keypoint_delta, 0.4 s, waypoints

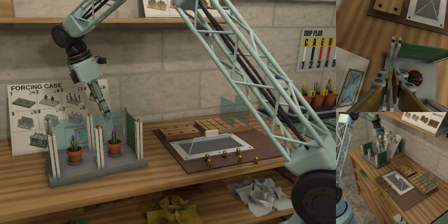R -243 377 1093, 32 94 15, 44 0 -90, 2. Camera 550, 0 32 95, 100 -1 0

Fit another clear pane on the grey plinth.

R500503500503500496499500504
